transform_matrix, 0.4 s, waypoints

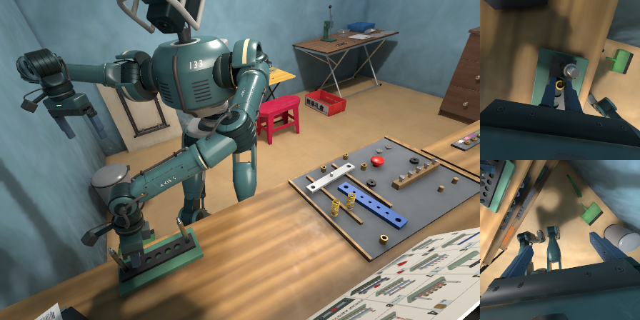R 329 -255 310, 0 0 -100, 0 -100 0, 110. L 563 -45 61, 16 -19 -97, -78 -62 -1, 17. Base. Camera 829 379 623, -76 -24 -60, -21 97 -13
right matrix: 1.000 0.000 0.000 0.329 0.000 -1.000 0.000 -0.255 0.000 0.000 -1.000 0.310; gripper: 0.110
left matrix: 0.599 -0.784 0.161 0.563 -0.760 -0.620 -0.192 -0.045 0.251 -0.007 -0.968 0.061; gripper: 0.017
base: 0.000 0.000 0.000

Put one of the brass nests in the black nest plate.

left matrix: 0.599 -0.785 0.161 0.564 -0.760 -0.620 -0.193 -0.047 0.251 -0.007 -0.968 0.052; gripper: 0.009
